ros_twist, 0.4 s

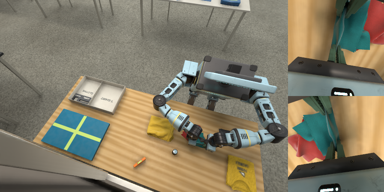R 522 -91 30, 0 15 -99, 100 -1 0, 8. L 519 5 28, -1 -14 -99, -100 1 1, 4. Base. Camera 908 -321 1136, -51 -19 -84, -32 95 -2

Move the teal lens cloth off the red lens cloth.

right_twist: {linear: {x: 0.028, y: -0.001, z: -0.007}, angular: {x: 0.01, y: -0.02, z: 0.00}}
right_gripper: {position: 0.040}
left_twist: {linear: {x: 0.000, y: 0.000, z: 0.000}, angular: {x: 0.00, y: 0.00, z: 0.00}}
left_gripper: {position: 0.001}
cmd_vel: {linear: {x: 0.000, y: 0.000}, angular: {z: 0.000}}
